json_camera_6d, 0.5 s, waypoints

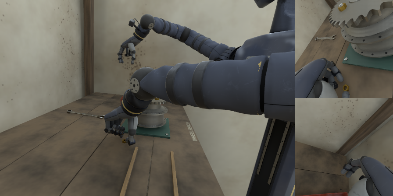R -113 -202 819, -8 97 23, -86 -19 48, 61, tips 15 9 124, 24 84 125, 6 85 125, -10 40 66, -21 39 59. L -73 133 461, -8 97 23, 64 23 -74, 12, tips 18 -28 107, 17 -67 108, 6 -44 74, -10 -40 66, -21 -39 59. Base. Camera 246, 8 -97 -23
{"right": {"position": [-0.113, -0.202, 0.819], "rotation": [-0.511, 0.158, -0.845, -0.855, -0.190, 0.482], "gripper": 0.061, "thumb": [0.015, 0.009, 0.124], "index": [0.024, 0.084, 0.125], "middle": [0.006, 0.085, 0.125], "ring": [-0.010, 0.040, 0.066], "little": [-0.021, 0.039, 0.059]}, "left": {"position": [-0.073, 0.133, 0.461], "rotation": [0.767, -0.088, 0.635, 0.636, 0.228, -0.737], "gripper": 0.012, "thumb": [0.018, -0.028, 0.107], "index": [0.017, -0.067, 0.108], "middle": [0.006, -0.044, 0.074], "ring": [-0.010, -0.040, 0.066], "little": [-0.021, -0.039, 0.059]}, "base": [0.000, 0.000, 0.000]}

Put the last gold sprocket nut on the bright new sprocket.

{"right": {"position": [-0.113, -0.202, 0.820], "rotation": [-0.512, 0.158, -0.845, -0.855, -0.190, 0.482], "gripper": 0.060, "thumb": [0.015, 0.009, 0.124], "index": [0.023, 0.085, 0.125], "middle": [0.006, 0.085, 0.125], "ring": [-0.010, 0.040, 0.066], "little": [-0.021, 0.039, 0.060]}, "left": {"position": [-0.074, 0.142, 0.463], "rotation": [0.767, -0.087, 0.636, 0.637, 0.229, -0.736], "gripper": 0.007, "thumb": [0.018, -0.033, 0.107], "index": [0.018, -0.062, 0.108], "middle": [0.006, -0.044, 0.074], "ring": [-0.010, -0.040, 0.066], "little": [-0.021, -0.039, 0.059]}, "base": [0.000, 0.000, 0.000]}
